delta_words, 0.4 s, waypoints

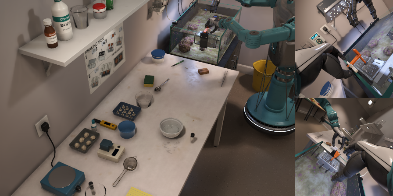R 507 1034 2337, -17 93 -31, -42 -35 -84, 88, tips 15 -5 124, 21 98 125, 4 99 125. L 444 1093 2147, -34 87 37, 59 50 -63, 28, tips 15 -17 124, 16 -76 125, 7 -44 74. Base. Camera 1288, -1 63 77, 100 2 0

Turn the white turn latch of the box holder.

R right 0 open 1t501500500i500500500m500500500 L right 9 away 11 close 1t500500500i500500499m500500500 B500500500
